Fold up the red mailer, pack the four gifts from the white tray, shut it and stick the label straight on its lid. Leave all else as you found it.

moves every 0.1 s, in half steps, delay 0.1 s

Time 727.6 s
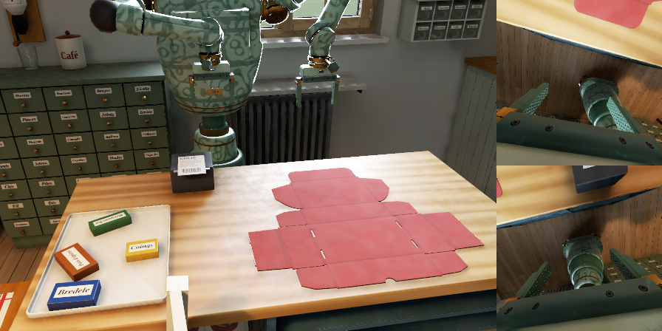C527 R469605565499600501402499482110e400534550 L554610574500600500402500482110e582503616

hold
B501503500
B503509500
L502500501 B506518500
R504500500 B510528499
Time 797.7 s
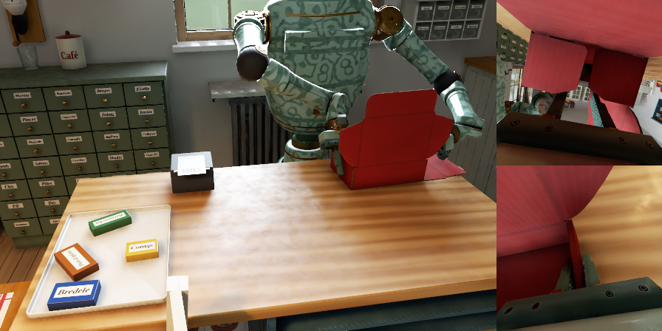C527 R568644513510577437402495478017e501565532 L616628528405523479522499402043e677602610

L553484516457524464500
L552486515436534458500
L548488513431536455500
L547490512431538455500
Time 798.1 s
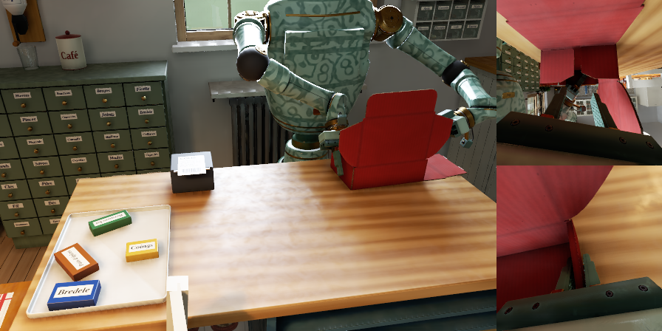C527 R568644513510577437403495478017e501565532 L629624532413546483497461408045e685593613

L547490512430540457504
L547488512430538457500
L546488509430538457500
L549496509438534459500
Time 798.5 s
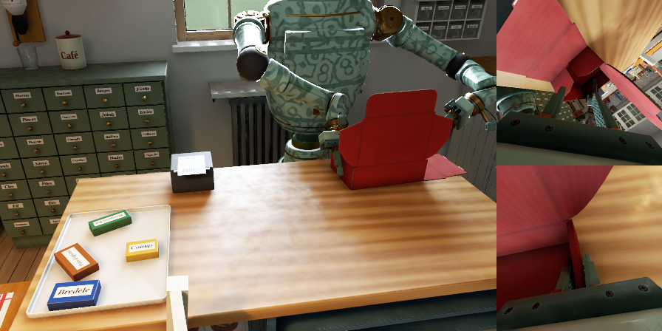C527 R568644513510577437403495478017e501565532 L638622534425562479460431440049e687589618

L553512509449528464500e505496541
L561538512465520469500
L564564514482510475500
L558566512494502482500
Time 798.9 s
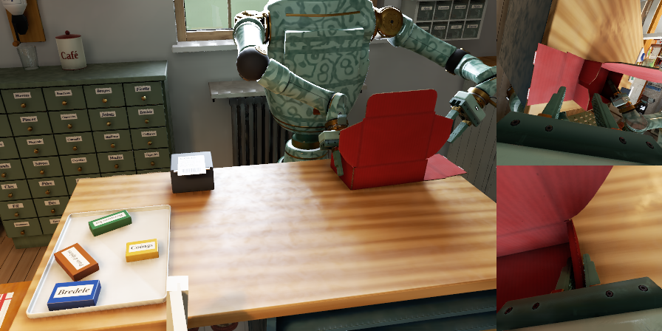C527 R568644513510577437403495478017e501565532 L650625537438572468430431480049e689588626

L543554510500500488500
L525532506501500491500
L510512504
L502502501
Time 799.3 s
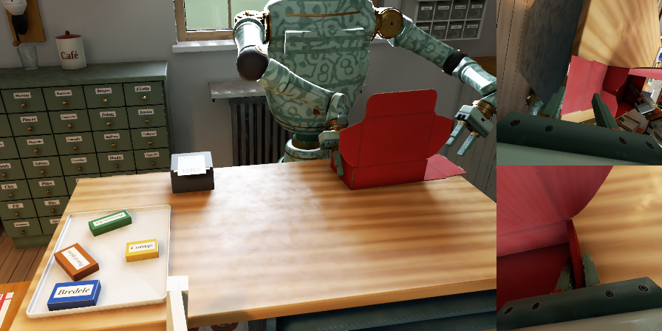C527 R568644513510577437403495478017e501565532 L660637539446577467423438483049e688589629

hold
hold
L496514500501500503500
L488538500500500507500
L482548498499500506500
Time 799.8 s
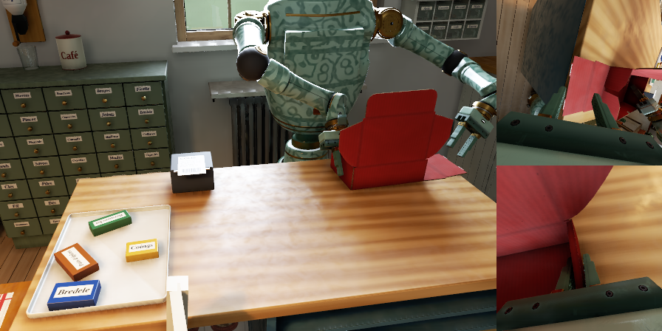C527 R568644513510577437403495478017e501565532 L660638539445577467423438483049e688590629

L474544496499500502496
L474522496499500502500
L480492497501500503486
L487476499501500503500
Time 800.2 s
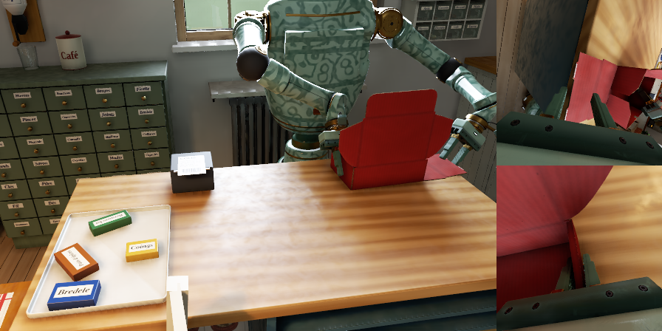C527 R568644513510577437403495478017e501565532 L655647538442575467426435483045e684596628

L488470497500500504481
L489470498
L488474497499502502493
L489484498499502502487
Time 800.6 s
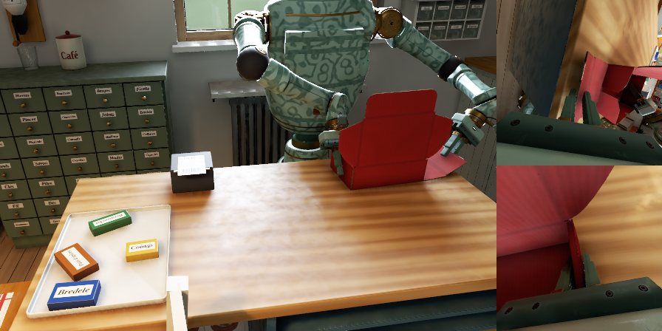C527 R568644513510577437403495478017e502565532 L652640537440573467427433483008e686594628

L497494501500500500500
R498506499
hold
L494494499503498472500e508488491
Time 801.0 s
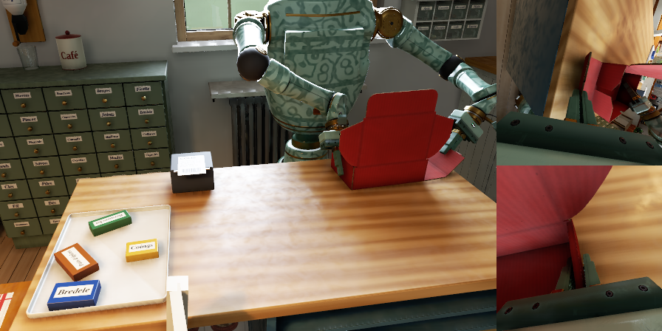C527 R568644513510577437402495478017e502565532 L651639537439572466428432484002e686594628

L480480497509498433500
L474458493507496427500
L474444489502498452500
L470440488500500469500
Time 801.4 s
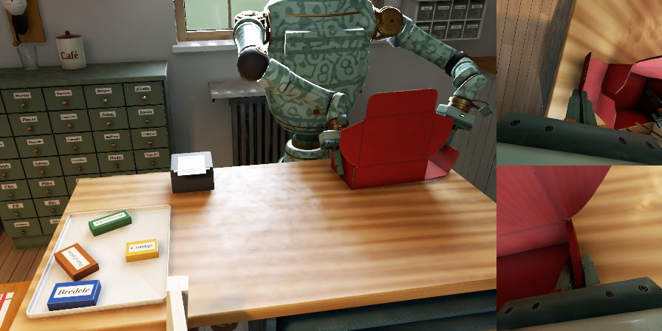C527 R568644513510577437403495478017e502565532 L647634537472591471409465479002e688589620

L460442489500500477500
L446446488502500478500
L434454485503500476500
L422470485507500469500
